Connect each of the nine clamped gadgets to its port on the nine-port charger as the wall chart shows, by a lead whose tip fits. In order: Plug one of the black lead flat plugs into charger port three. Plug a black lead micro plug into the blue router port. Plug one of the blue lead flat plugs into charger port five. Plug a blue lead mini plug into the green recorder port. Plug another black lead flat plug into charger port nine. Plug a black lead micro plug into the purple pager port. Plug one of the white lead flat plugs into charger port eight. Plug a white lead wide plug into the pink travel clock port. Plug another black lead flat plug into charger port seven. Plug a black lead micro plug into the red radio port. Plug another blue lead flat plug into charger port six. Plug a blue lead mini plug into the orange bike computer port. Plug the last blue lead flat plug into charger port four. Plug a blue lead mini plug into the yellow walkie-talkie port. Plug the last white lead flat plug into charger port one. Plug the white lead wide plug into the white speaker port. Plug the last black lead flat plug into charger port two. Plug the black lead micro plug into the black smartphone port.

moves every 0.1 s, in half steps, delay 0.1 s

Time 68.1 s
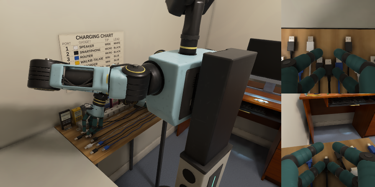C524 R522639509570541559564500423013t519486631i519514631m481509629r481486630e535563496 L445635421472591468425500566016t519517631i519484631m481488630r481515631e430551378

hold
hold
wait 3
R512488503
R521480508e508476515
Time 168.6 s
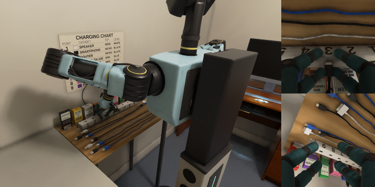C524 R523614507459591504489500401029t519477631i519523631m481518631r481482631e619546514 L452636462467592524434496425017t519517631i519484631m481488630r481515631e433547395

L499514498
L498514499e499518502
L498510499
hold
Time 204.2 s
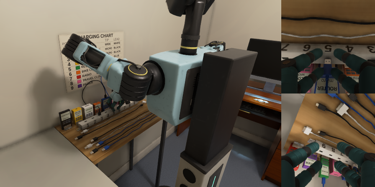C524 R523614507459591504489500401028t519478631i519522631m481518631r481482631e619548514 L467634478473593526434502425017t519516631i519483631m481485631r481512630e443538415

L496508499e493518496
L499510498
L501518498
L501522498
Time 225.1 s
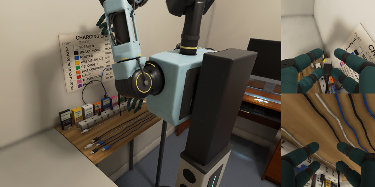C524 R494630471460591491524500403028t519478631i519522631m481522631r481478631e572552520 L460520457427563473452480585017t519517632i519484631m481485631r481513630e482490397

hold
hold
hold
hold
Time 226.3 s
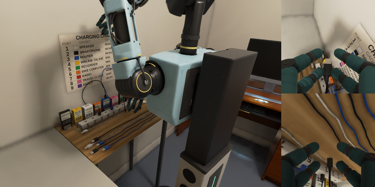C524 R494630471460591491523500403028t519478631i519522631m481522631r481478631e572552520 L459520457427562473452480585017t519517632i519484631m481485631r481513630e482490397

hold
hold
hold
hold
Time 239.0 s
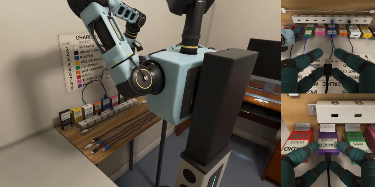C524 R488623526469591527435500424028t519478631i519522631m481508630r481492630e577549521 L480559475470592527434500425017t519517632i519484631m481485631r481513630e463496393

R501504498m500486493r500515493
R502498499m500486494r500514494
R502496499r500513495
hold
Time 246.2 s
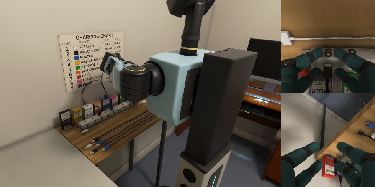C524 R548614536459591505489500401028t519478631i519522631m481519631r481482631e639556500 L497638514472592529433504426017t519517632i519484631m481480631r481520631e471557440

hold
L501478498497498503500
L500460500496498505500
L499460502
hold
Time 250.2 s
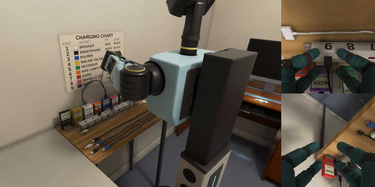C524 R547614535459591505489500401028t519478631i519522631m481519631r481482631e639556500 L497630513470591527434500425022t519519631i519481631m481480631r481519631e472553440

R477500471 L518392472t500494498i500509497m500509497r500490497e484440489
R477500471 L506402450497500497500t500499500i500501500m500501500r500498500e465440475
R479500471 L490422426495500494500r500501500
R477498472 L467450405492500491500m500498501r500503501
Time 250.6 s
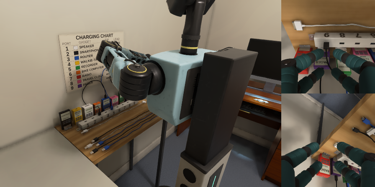C524 R543614530459591505489500401028t519478631i519522631m481519631r481482631e637555502 L499613506471592527433501425015t519516631i519485630m481485630r481514631e466542436

R477498471 L452474392490498491500
R477498471 L439490389490498491500
R479498471 L437498388490498491500e418488418
R479498473 L434504389488500490500e422490411
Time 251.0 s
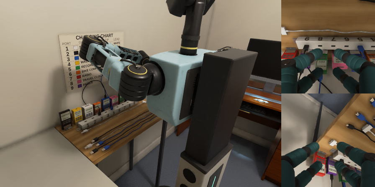C524 R540614526459591505489501401028t519478631i519522631m481519631r481482631e636555503 L491610490476594523434501425017t519517631i519483631m481484631r481516631e454539427

R479498473 L434508389488500490500e428496404
R477498471 L434510389488500490500e434502398
R477498471 L434512389490498491500e439506389
R479498473 L432514391490498491500e448512385
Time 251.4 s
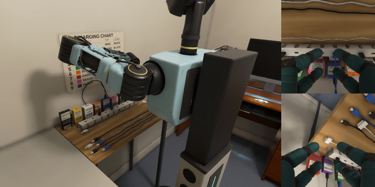C524 R536614522459591505489500401028t519478631i519522631m481519631r481482631e633554505 L480611472481597518433501425017t519517631i519483631m481484631r481516631e441537410

R479498473 L431516393488500490500e456514379
R479500471 L429520394488500490500e466520374
R477500471 L428522396488500490500e477526372
R479500471 L425528399490498491500e487532371
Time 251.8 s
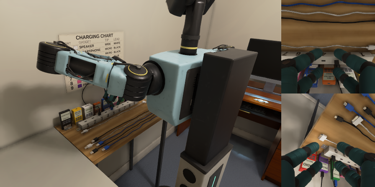C524 R532614517459591505489501401028t519478631i519522631m481519631r481482631e630553508 L467614453487598513434501425017t519517631i519483631m481484631r481516631e432540389

R479498471 L424534403490498491500e497532372
R479498473 L422544411490500491500e507536383
R479498473 L421554419490500491500e513536404
R479500473 L420568437490500491500
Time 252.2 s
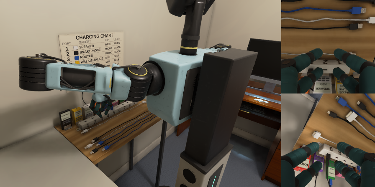C524 R528614512459591505489501401028t519478631i519522631m481519631r481482631e625551511 L452622436494600507434501425017t519517631i519483631m481484631r481516631e431547362

R479500473 L421580456490500491500
R479500473 L435578479492500493500
R480498475 L453564497493500496500
R486498483 L476540503
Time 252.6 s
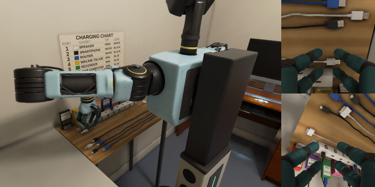C524 R524614508460591505489501401028t519478631i519522631m481519631r481482631e622550513 L441634431499600502434501425017t519517631i519483631m481484631r481516631e432551358

L491518504
hold
R503498497
hold
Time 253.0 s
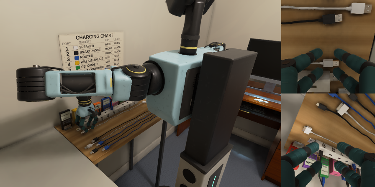C524 R523614507459591505489501401028t519478631i519522631m481519631r481482631e620550514 L439637431499600501434500425017t519517631i519483631m481484631r481516631e431552361

L498502501
L487514511
L478530519
L480540517
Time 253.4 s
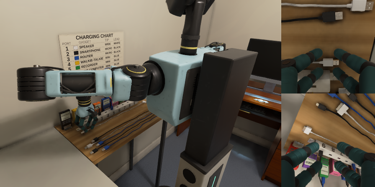C524 R523614507459591505489500401028t519478631i519522631m481519631r481482631e620550514 L438639432499600501434500425017t519517631i519483631m481484631r481516631e431552362

L491540508
L508526494
L520512483502504501500
L533502472501506498500
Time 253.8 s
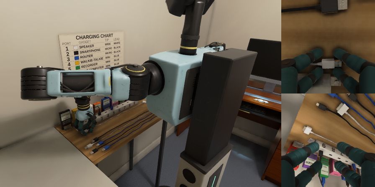C524 R523614507459591505489500401028t519478631i519522631m481519631r481482631e620550514 L437645434499600501434500425017t518517631i519483631m481484631r481516631e430554366

L539502466501508498500
L544502463500508500500
L542502464500508500500
L531496473500506500500
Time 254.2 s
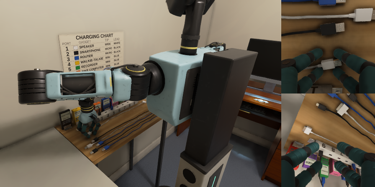C524 R523614507459591505489500401028t519478631i519522631m481519631r481482631e620550514 L443645429499600502430501428017t518516631i519483631m481484631r481516631e431554361

L515488485498504499500
L504472493492510500500
L501460496482518497500
L501462496472526496500
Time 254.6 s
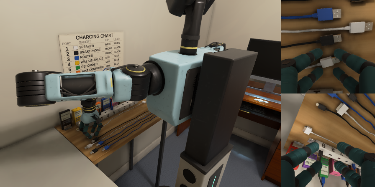C524 R523614507459591505489500401028t519478631i519522631m481519631r481482631e620550514 L445642426499600499427499432017t518517631i519483631m481484631r481516631e432554359

L499468498468530497500
L498474499466534496500
L498476499466534496500
L499476498466534496500
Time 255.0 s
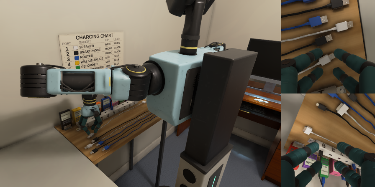C524 R523614507459591505489500401028t519478631i519522631m481519631r481482631e620550514 L445636425500598480416489448017t518517631i519483631m481484631r481516631e430552366

L499476498465534498500
L499476498465534498500
L499478498463534498500
L497480495464532496500
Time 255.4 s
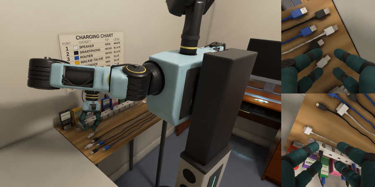C524 R523614507459591505489500401028t519478631i519522631m481519631r481482631e620550514 L444632425495592461407482469017t518517631i519483631m481484631r481516631e430550377

L498482493464532496500
L500490494466532496500
L502498494465534498500
L502508499465534498500e518506576
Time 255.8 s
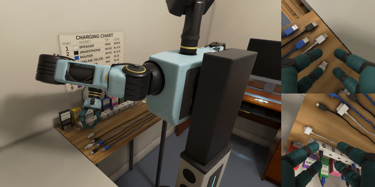C524 R523614507459591505489500401028t519478631i519522631m481519631r481482631e620550514 L444629423488582444402480492017t518517631i519483631m481484631r481516631e431550388

L505512504466534496500e521504577
L504514507466534496500
L505516510468534497500
L505516510468534497500
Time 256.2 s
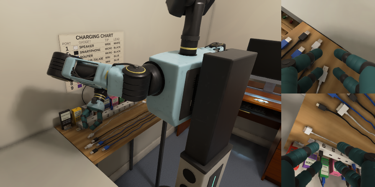C524 R523614507459591505489500401028t519478631i519522631m481519631r481482631e620551514 L444631424476568431403483517017t518517631i519483631m481484631r481516631e434551401

L505516510468534497500
R501500498 L505516510466534496500
L507518510466534496500
L507518510466534496500
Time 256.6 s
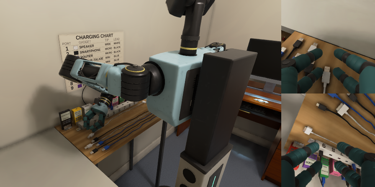C524 R523614507459591505489500401028t519478631i519522631m481519631r481482631e620551514 L445634426461552424409492541017t518517631i519483631m481484631r481516631e441557414

L507516510470532497500
L505510506480522498500
L504504501490512499500
hold
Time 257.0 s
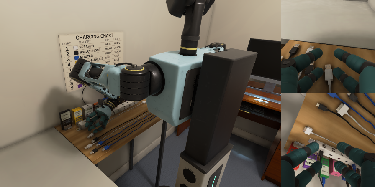C524 R523614507459591505489500401028t519478631i519522631m481519631r481482631e620551514 L445636428451542423416500554017t518517631i519483631m481484631r481516631e445561420

L499500498
hold
L499502498
L498514499499490502500
L498526499499482502500
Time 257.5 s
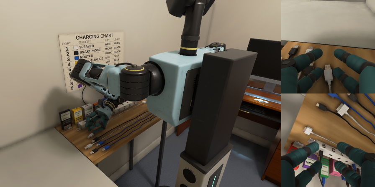C524 R523614507459591505489500401028t519478631i519522631m481519631r481482631e620551514 L445636428450541424416501555017t518517631i519483631m481484631r481516631e446562420

L498532499499484502500
L498530499
L501520498
hold
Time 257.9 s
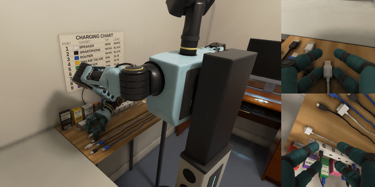C524 R523614507459591505489500401028t519478631i519522631m481519631r481482631e620551514 L445641428456540419412500548017t518517631i519483631m481484631r481516631e448566421

L501506496502500499500
hold
Lm500499501
Lm500508500r500493500
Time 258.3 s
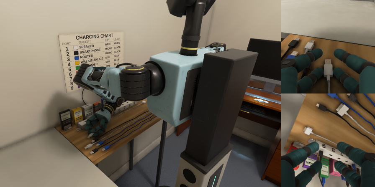C524 R523614507459591505489500401028t519478631i519522631m481519631r481482631e620551514 L445642428456540420412500548017t518517631i519483631m481484631r481517631e448567421

Lm500516494r500484494
Lm500516493
Lm500512494
Lr499486494
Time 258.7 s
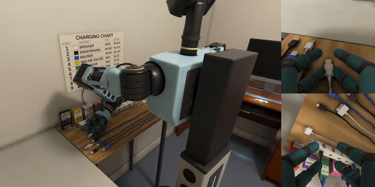C524 R523614507459591505489500401028t519478631i519522631m481519631r481482631e620551514 L445642428456540420412499548017t518517631i519483631m481488630r481515631e448567421

Lr499487494
Lr499487495
Lm500510496r499487495
Lr498488495
Lr498488496
Lm499509496r498488496
Lm499509496r498489496
Lm499509496r498489496
Lm499509496r498489496
Rm500503500r500496500 L502500499m499509496r497490496
L505472504m499509497r497490497e499476504
L511438512501502498500m499509497r497490497
L519404522504508499500m499510496r497490497
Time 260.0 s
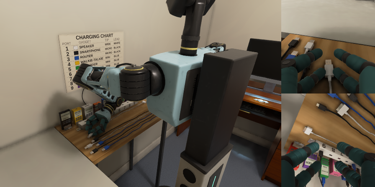C524 R523614507459591505489500401028t519478631i519522631m481520631r481480631e620551514 L445641428456541420412500548017t518517631i519483631m481488630r481516631e448566421

Re496498501 L525388530509514498500r496490497e495412503
L529380536511520499500r496490497e506396508
L530380540511522499500r496490497e518392511
L533382545511522499500r496490497e528398512
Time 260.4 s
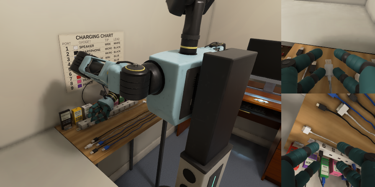C524 R523614507459591505489500401028t519478631i519522631m481521631r481478631e620550514 L449623434451545425416498554017t518517631i519483631m481488630r481516631e447552422

L534384549511520499500r496490497e535402510
L534384549513520499500e542400506
L532382547513520498500e554390501
L528380539513520498500e565380490
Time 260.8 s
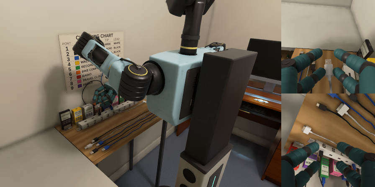C524 R523614507459591505489500401028t519478631i519522631m481521631r481478631e620550514 L454603442442550436424494564017t518517631i519483631m481488630r481516631e452534423

L524378534511520499500e575376478
L519376528511520499500e577384464
L514374525511522499500e574394453
L509372519513522499500e560410443
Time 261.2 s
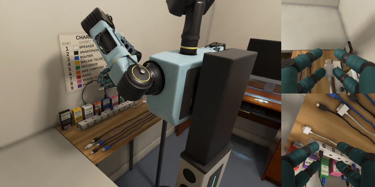C524 R523614507459591505489500401028t519478631i519522631m481521631r481478631e620550514 L459582450435556448432490573017t518517631i519483631m481488630r481516631e464513420

L506372514513522499500e541430439
L505374512513520499500e522448438
R496502493500498500500 L504376509511520499500e513462441
R475514466500490500500 L500382506511518499500e509470446
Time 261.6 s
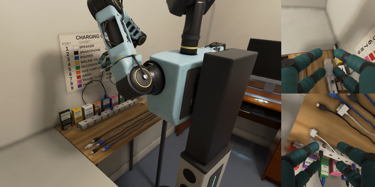C524 R523614507459591505489500401028t519478631i519522631m481521631r481478631e620550514 L460560454430560461443485580017t518517631i519483631m481488630r481516631e472499409

R452528434500482500500 L498392506510518501500e507476454
R434538410500476500500 L497404503508512500500e508482467
R428542402500474500500 L495414503e510486480
R427542400500474500500 L496424501e518488489
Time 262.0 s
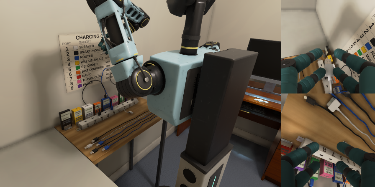C524 R516618498459591501498500400028t519478631i519522631m481521631r481478631e610550518 L461540456427562473451480585017t518517631i519483631m481488630r481516631e473494400

R429540400500474500500 L498432501e525488493
R428538404499474502500 L498440499499500502500e531488492
R432534410499474502500 L498446499e531488494
R441526425499478502500 L499452498e530490496
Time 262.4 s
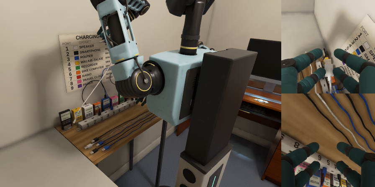C524 R503626482460592495513500401028t519478631i519522631m481521631r481478631e588552522 L460528456427563474452480585017t518517631i519483631m481488630r481516631e477491398

R455518441499484502500 L499458498e526492497
R473510465 L501472498e517494499
Le508498500
hold
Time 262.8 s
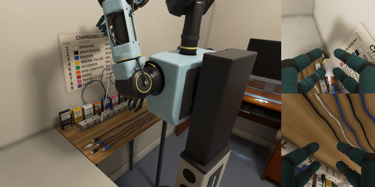C524 R494630471461591491524500403028t519478631i519522631m481521631r481478631e573555520 L459521456427563474452480585017t518517631i519483631m481488630r481516631e482490396

hold
hold
hold
hold
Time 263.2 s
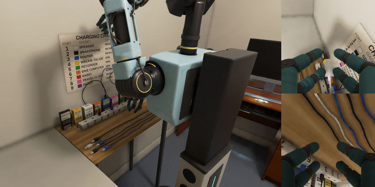C524 R494630471460591490524500403028t519478631i519522631m481521631r481478631e573555520 L460520457426562474452479585017t518517631i519483631m481488630r481516631e482490396

hold
hold
hold
hold
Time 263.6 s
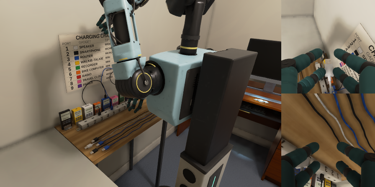C524 R494630471460591490524500403028t519478631i519522631m481521631r481478631e573555520 L460520457426562474452479585017t518517631i519483631m481488630r481516631e482490396

hold
hold
hold
hold
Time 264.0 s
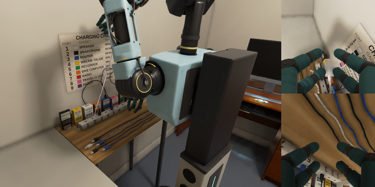C524 R494630471460591490524500403028t519478631i519522631m481521631r481478631e573555520 L460520457426562474452479585017t518517631i519483631m481488630r481516631e482490396

hold
hold
hold
hold
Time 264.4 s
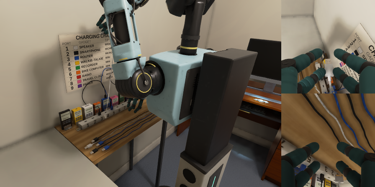C524 R494630471460591490524500403028t519478631i519522631m481521631r481478631e573555520 L460520457426562474452479585017t518517631i519483631m481488630r481516631e482490396

hold
hold
hold
hold
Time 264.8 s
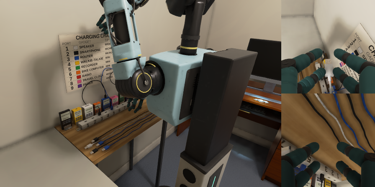C524 R494630471460591490524500403028t519478631i519522631m481521631r481478631e573555520 L460520457426562474452479585017t518517631i519483631m481488630r481516631e482490396

hold
hold
hold
hold
